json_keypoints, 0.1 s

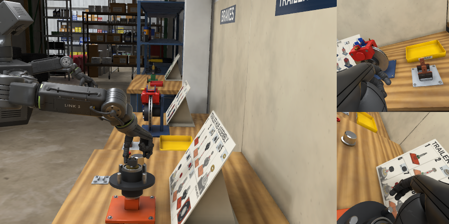R 316 -611 1000, 0 0 -100, 97 24 0, 65, tips 14 -2 104, 20 75 105, 6 75 105, -8 34 55, -18 33 50. L 520 359 1043, -2 -34 -94, -100 8 -1, 37, tips 12 -5 95, 13 -73 96, 5 -36 62, -9 -34 55, -18 -33 49. Base. Camera -177 -1560 1368, 52 83 -21, 85 -53 2
{"right": {"points": [316.4, -610.9, 1120.1, 274.8, -621.5, 1000.3, 357.2, -601.2, 1000.0], "thumb": [14.4, -2.0, 104.0], "index": [20.3, 75.3, 105.4], "middle": [5.5, 75.5, 105.2], "ring": [-8.2, 33.6, 55.5], "little": [-18.1, 32.6, 50.5]}, "left": {"points": [522.5, 400.7, 1155.1, 491.4, 361.7, 1042.3, 548.6, 357.0, 1042.8], "thumb": [12.4, -4.9, 95.3], "index": [13.0, -73.4, 96.2], "middle": [5.3, -36.3, 62.1], "ring": [-8.5, -33.6, 55.4], "little": [-18.2, -33.5, 49.4]}, "base": [0.0, 0.0, 0.000]}

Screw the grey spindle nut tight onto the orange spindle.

{"right": {"points": [333.5, -614.9, 1119.8, 296.4, -624.3, 999.9, 369.9, -606.0, 999.7], "thumb": [12.5, 7.8, 104.0], "index": [20.3, 75.8, 105.4], "middle": [5.5, 76.3, 105.2], "ring": [-8.2, 33.6, 55.4], "little": [-18.0, 32.6, 50.5]}, "left": {"points": [523.6, 401.4, 1154.4, 492.4, 362.4, 1041.5, 549.6, 357.6, 1042.0], "thumb": [12.4, -4.8, 95.3], "middle": [5.3, -36.4, 61.5], "little": [-18.0, -33.4, 49.5]}, "base": [0.1, -0.1, 0.000]}
